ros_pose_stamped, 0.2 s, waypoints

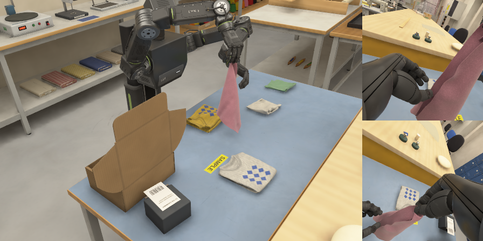R 561 -83 386, 0 0 -100, 93 -37 0, 0, tips 12 33 105, 15 43 105, 3 42 106, -10 39 102, -23 40 92. L 551 -39 259, 25 -83 -50, -96 -29 0, 15, tips 12 -25 105, 17 -53 106, 4 -53 105, -10 -54 102, -23 -55 92. Base. Camera 1186 -1118 882, -56 62 -55, 76 65 -4
right_pose: {position: {x: 0.5611, y: -0.0827, z: 0.3857}, orientation: {x: -0.828, y: -0.561, z: 0.001, w: 0.001}}
right_gripper: {position: 0.0000}
right_thumb: {thumb_x: 0.0120, thumb_y: 0.0332, thumb_z: 0.1053}
right_index: {index_x: 0.0150, index_y: 0.0427, index_z: 0.1054}
right_middle: {middle_x: 0.0035, middle_y: 0.0420, middle_z: 0.1061}
right_ring: {ring_x: -0.0104, ring_y: 0.0387, ring_z: 0.1024}
right_little: {little_x: -0.0232, little_y: 0.0401, little_z: 0.0918}
left_pose: {position: {x: 0.5510, y: -0.0387, z: 0.2587}, orientation: {x: 0.694, y: -0.518, z: 0.401, w: 0.298}}
left_gripper: {position: 0.0151}
left_thumb: {thumb_x: 0.0125, thumb_y: -0.0252, thumb_z: 0.1045}
left_index: {index_x: 0.0175, index_y: -0.0526, index_z: 0.1056}
left_middle: {middle_x: 0.0036, middle_y: -0.0531, middle_z: 0.1049}
left_ring: {ring_x: -0.0102, ring_y: -0.0538, ring_z: 0.1021}
left_little: {little_x: -0.0231, little_y: -0.0555, little_z: 0.0919}
base: {forward: 0.0000, left: 0.0000, turn_left: 0.000}

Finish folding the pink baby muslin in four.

right_thumb: {thumb_x: 0.0154, thumb_y: 0.0562, thumb_z: 0.0958}
right_index: {index_x: 0.0159, index_y: 0.0300, index_z: 0.1008}
right_middle: {middle_x: 0.0039, middle_y: 0.0363, middle_z: 0.1030}
right_ring: {ring_x: -0.0104, ring_y: 0.0386, ring_z: 0.1024}
right_little: {little_x: -0.0233, little_y: 0.0408, little_z: 0.0918}
left_pose: {position: {x: 0.5540, y: -0.0475, z: 0.2530}, orientation: {x: 0.694, y: -0.518, z: 0.402, w: 0.298}}
left_gripper: {position: 0.0148}
left_thumb: {thumb_x: 0.0129, thumb_y: -0.0255, thumb_z: 0.1039}
left_index: {index_x: 0.0174, index_y: -0.0529, index_z: 0.1059}
left_middle: {middle_x: 0.0036, middle_y: -0.0523, middle_z: 0.1044}
left_ring: {ring_x: -0.0103, ring_y: -0.0537, ring_z: 0.1021}
left_little: {little_x: -0.0231, little_y: -0.0553, little_z: 0.0919}
base: {forward: 0.0000, left: -0.0002, turn_left: 0.000}
